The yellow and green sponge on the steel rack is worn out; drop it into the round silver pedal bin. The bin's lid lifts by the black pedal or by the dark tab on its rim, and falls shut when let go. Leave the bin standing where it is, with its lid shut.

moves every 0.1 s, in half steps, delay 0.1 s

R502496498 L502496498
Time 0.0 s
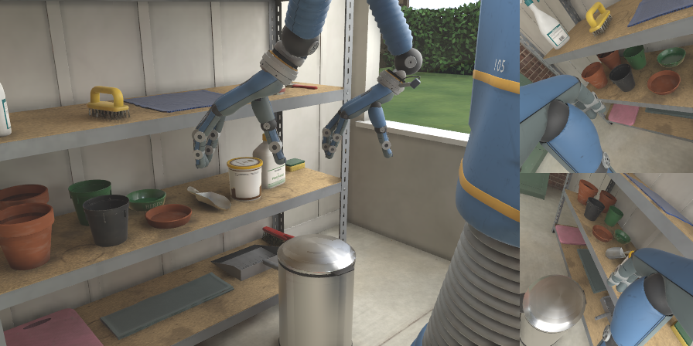C518 R576605615500600500401500512154t526483696i537667699m507668700r478668694e575439617 L486582529500600500599500489154t526517696i537333698m507332700r478331694e543442444

R502500498 L502500498
R502512498e498516498 L502512498e496524504
R502528498e498534498 L502528498e496542504
R502546498e498552500 L502548496e496558504
R500560498e496566504 L502560498e496570506
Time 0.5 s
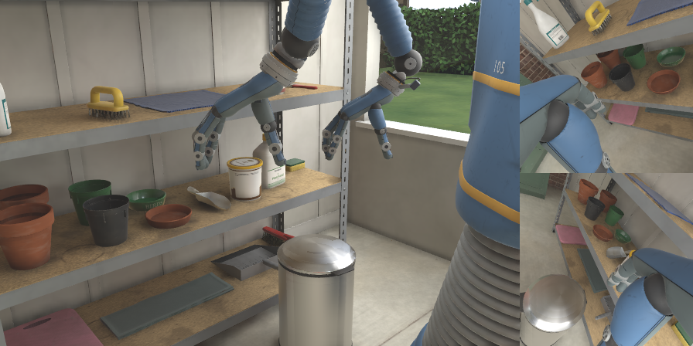C518 R577608615500600500401500511154t526483696i537667699m507668700r478668694e575443617 L486585529500600500599500489154t526517696i537333698m507332700r478331694e543446444

R500562498e496568504 L500562498e496572506
R500560498e496568502 L502562498e496572506
R502554498e496562500 L502556498e496568506
R502552498e498558500 L502552498e496564504
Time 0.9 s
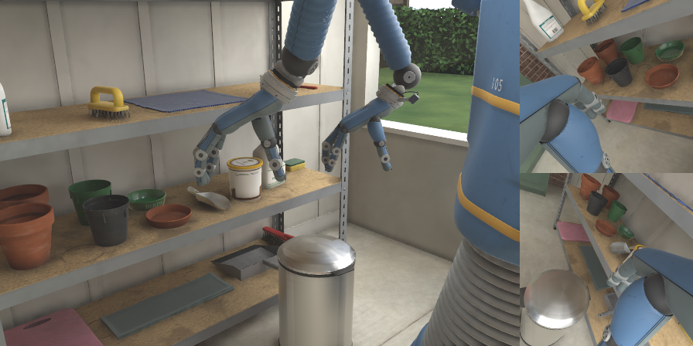C518 R576618615500600500401500511154t526483696i537667699m507668700r478668694e574453617 L486596529500600500599500489154t526517696i537333698m507332700r478331694e543456444

R502550498e498556500 L502548498e498562504
R502550500e498556500 L502550498e498562504
R502548500e498554498 L502548498e498562504
R502548500e498554498 L502550498e498562504
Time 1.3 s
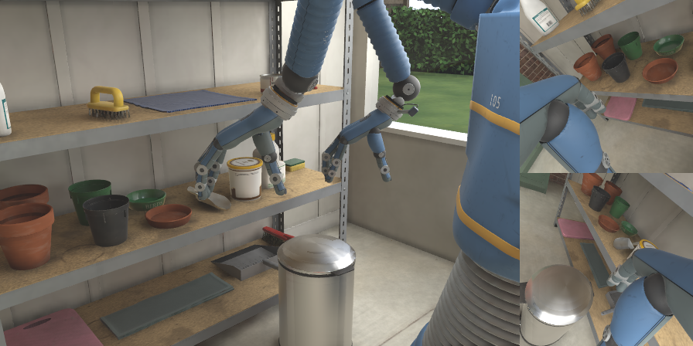C518 R577628615500600500401500511154t526483696i537667699m507668700r478668694e574462618 L486606529500600500599500489154t526517696i537333698m507332700r478331694e543464444

R500546498e500550498 L500546498e498560502
R500538498e502540494 L500538498e500554500
R500522498e502526492 L500522498e500540500
Re502514494
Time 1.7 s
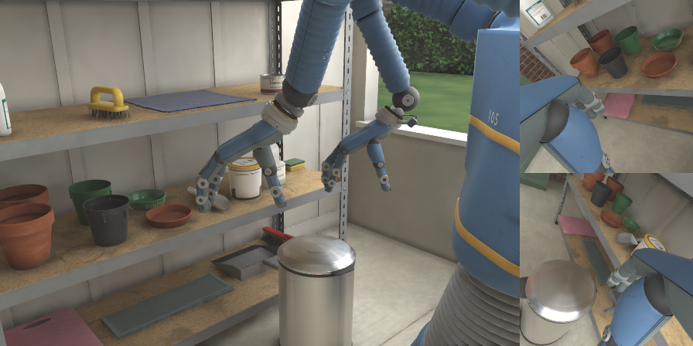C518 R576635615500600500401500511154t526483696i537667699m507668700r478668694e575469617 L486612529500600500599500489154t526517696i537333698m507332700r478331694e543472444

hold
R502498498
hold
hold
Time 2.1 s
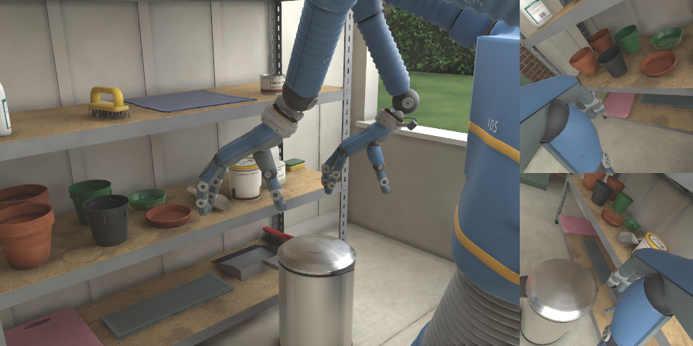C518 R577636615500600500401500511154t526483696i537667699m507668700r478668694e575469617 L486613529500600500599500489154t526517696i537333698m507332700r478331694e543472444

hold
Lt504498501i500498499
Lt543472504i501490496m500490499r500497499
Lt586425488i505464481m500468494r498482494
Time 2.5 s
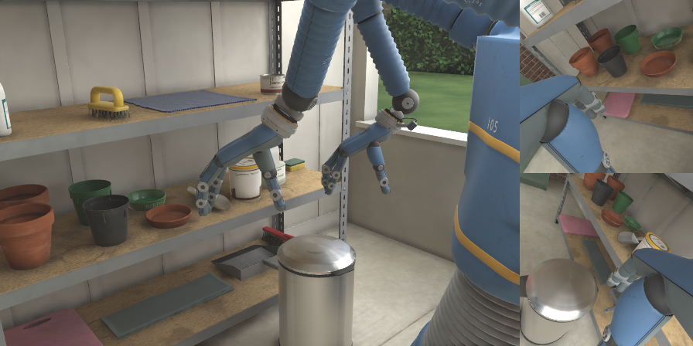C518 R577636615500600500401500511154t526483696i537667699m507668700r478668694e575469617 L486613529500600500599500489149t556502700i538329697m507325699r478329693e543472444

Lt588382457i508444463m500441477r495459481
Lt537364429i508448459m501447474r493452473
Lt483393437i505472473m501467479r494467476
Lt466441465m501482484r497484486
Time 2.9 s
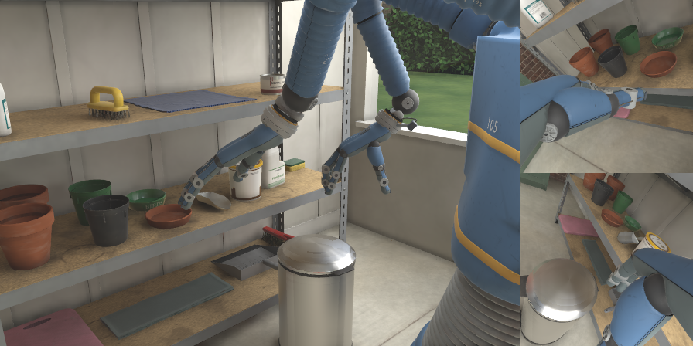C518 R577636615500600500401500511154t526483696i537667699m507668700r478668694e575469617 L486613529500600500599500489062t620359631i546276660m508266673r471280667e543472444

Lt479480490i501498497m500490489r499492492
Li499518511m500505503r500499499
Lt503504503i497554519m500543524r502524516
Li496581508m500582522r504562522
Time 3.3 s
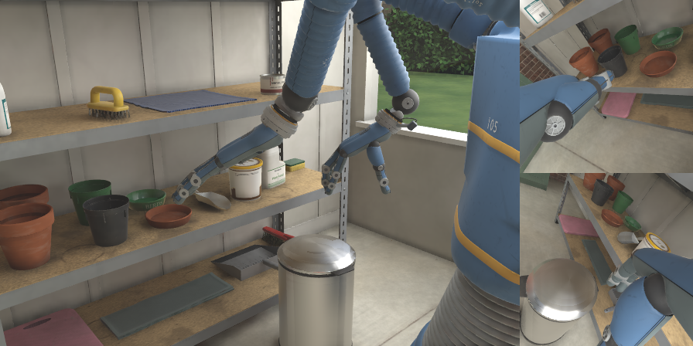C518 R577636615500600500401500511154t526483696i537667699m507668700r478668694e575469617 L486613529500600500599500489026t599340622i544302677m508274677r471281667e543472444

Lt505505503i497567492m501577505r505578506
Lt507505501i498533490m501552491r504565491
Lt505504500i499510496m500524493r502536489
Lt502504503i500504497m500513496r501515495
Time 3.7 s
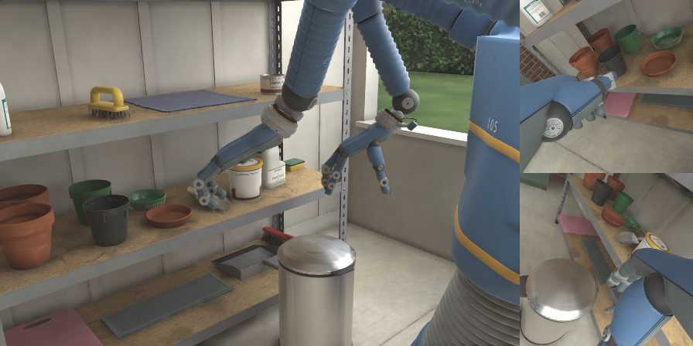C518 R577636615500600500401500511154t526483696i537667699m507668700r478668694e575469617 L486613529500600500599500489000t607346624i541367670m509358681r476368671e543472444

Lm500507496
R504496504t500506502i500494501m500493500r500493500 L504500498502498500500r500502499
R513496515498502504500t500511502i500489501m500488500r500488500 L510504500502494498500
R528496535496506506500t500511501i500487500m500488500r500488500 L520510507504486496500
